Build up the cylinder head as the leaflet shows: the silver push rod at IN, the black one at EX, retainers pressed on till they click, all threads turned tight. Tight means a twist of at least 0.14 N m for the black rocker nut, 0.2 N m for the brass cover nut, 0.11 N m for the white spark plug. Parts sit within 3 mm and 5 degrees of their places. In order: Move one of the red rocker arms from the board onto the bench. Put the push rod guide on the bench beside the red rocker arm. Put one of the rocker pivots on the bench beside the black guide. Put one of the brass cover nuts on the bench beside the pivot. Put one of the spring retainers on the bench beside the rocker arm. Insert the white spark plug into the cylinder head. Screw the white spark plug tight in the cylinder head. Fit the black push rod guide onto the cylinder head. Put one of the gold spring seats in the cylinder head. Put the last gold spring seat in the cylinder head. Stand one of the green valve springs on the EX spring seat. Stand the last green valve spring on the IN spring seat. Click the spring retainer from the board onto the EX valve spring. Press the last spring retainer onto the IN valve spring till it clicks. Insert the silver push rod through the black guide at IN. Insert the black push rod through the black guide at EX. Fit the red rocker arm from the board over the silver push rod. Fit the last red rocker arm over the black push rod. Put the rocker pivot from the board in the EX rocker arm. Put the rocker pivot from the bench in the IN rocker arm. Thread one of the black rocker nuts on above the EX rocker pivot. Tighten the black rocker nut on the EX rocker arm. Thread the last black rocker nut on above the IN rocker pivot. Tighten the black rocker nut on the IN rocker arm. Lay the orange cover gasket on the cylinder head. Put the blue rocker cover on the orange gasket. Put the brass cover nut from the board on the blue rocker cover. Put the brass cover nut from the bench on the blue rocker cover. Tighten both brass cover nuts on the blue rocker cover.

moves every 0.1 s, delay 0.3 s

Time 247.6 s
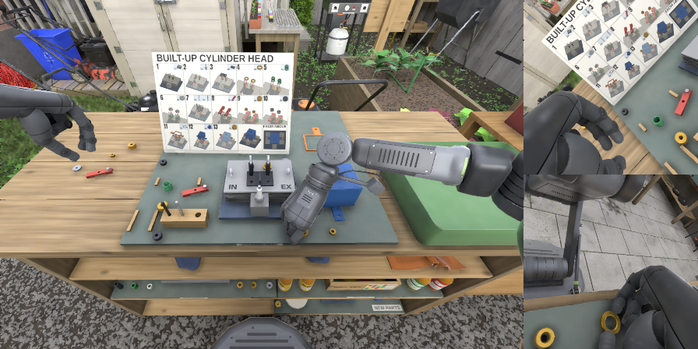C547 R524623313500600500435500424011t517528606i518564607m506544574r490540566l479540560e602562304 L416564323500600500475500403012t514467625i524440626m506440625r490460566l479461560e363545250 E500545

Rt502515494i503485493m500500497r500500497l501500498
Rt501516493i502484492m500500497r500500497l501501498
hold
Rt501517492i501484491m500500497r500501498l500500498
R499500503
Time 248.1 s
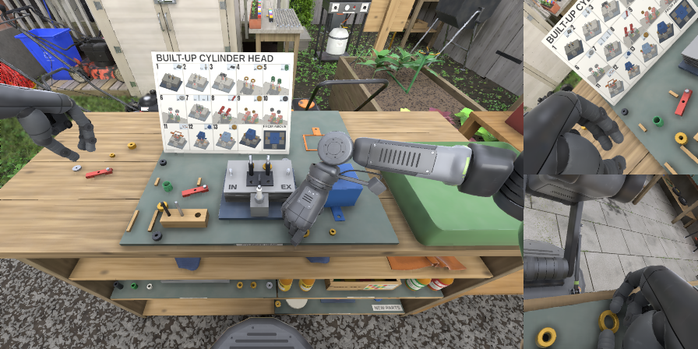C548 R524622313500600500435500424010t518529607i519564608m506544569r490540561l479540556e603562304 L416564323500600500475500403012t514467625i524440626m506440625r490460566l479461560e363545250 E500545

R499497503t502520490i503481490m500501498r500501498l500501498
R499493503
R498485504t501521489i504481489m500501498r500501498
R495476508499501500500i504480488l500500499
R488469516499503500500t502522488i505480487e499478502
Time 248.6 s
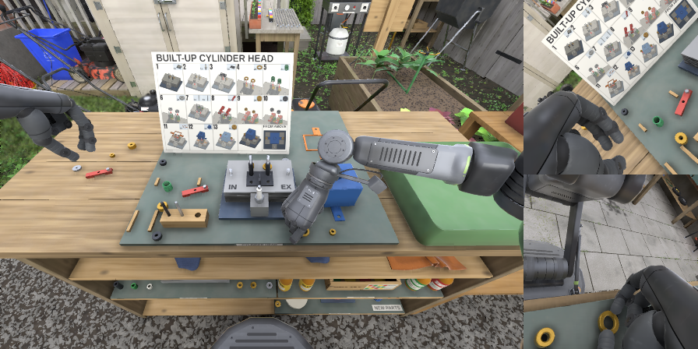C548 R524621313500600500436500424010t518529607i517564608m506544565r490541558l479541553e603562304 L416564323500600500475500403012t514467625i524440626m506440625r490460566l479461560e363545249 E500545

R481464525500505499500i504479487r499501499e491474507
R475463533500507499500e486475509
R471462539500509500500e480476511
R470464541500509500500e477476511
R469462542500509500500e474473510
